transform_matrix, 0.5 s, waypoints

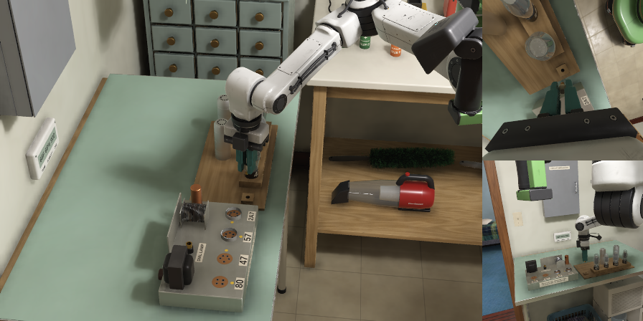R 767 -220 117, 0 -1 -100, -85 52 0, 14. Base. Camera 943 1233 1270, -9 -79 -61, -99 12 -1
matrix: -0.520 -0.854 0.001 0.767 -0.854 0.520 -0.006 -0.220 0.004 -0.004 -1.000 0.117; gripper: 0.014
base: 0.000 0.000 0.000

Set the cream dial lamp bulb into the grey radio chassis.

matrix: -0.162 -0.987 0.000 0.797 -0.987 0.162 -0.002 -0.180 0.002 0.000 -1.000 0.163; gripper: 0.012
